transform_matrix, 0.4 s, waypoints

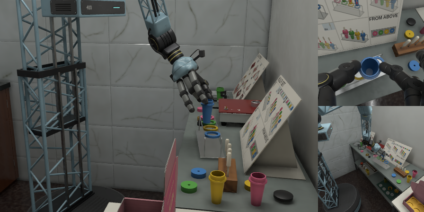R 702 -66 209, 67 -2 -74, 0 -100 3, 35, tips 0 -32 175, 30 95 176, 0 26 178, -30 96 176. Camera 1111 -1269 527, -43 86 -27, 89 45 0
matrix: 0.742 -0.003 0.671 0.702 0.015 -1.000 -0.021 -0.066 0.670 0.025 -0.742 0.209; gripper: 0.035; thumb: 0.000 -0.032 0.175; index: 0.030 0.095 0.176; middle: 0.000 0.026 0.178; ring: -0.030 0.096 0.176

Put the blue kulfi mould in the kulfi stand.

matrix: 0.742 -0.001 0.670 0.734 0.016 -1.000 -0.019 -0.096 0.670 0.024 -0.742 0.162; gripper: 0.020; thumb: 0.000 -0.024 0.173; middle: 0.000 0.016 0.174; ring: -0.030 0.095 0.176
